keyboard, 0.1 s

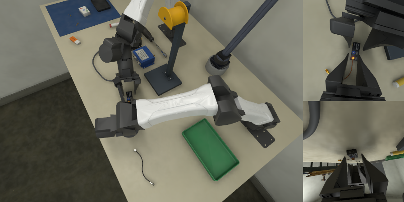R -67 567 314, 12 71 -69, 98 1 18, 44. L -68 549 273, -9 78 62, 98 -3 18, 27. Camera 589, 5 90 44, 100 -5 0

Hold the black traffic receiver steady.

R> s1 L> f2 x9
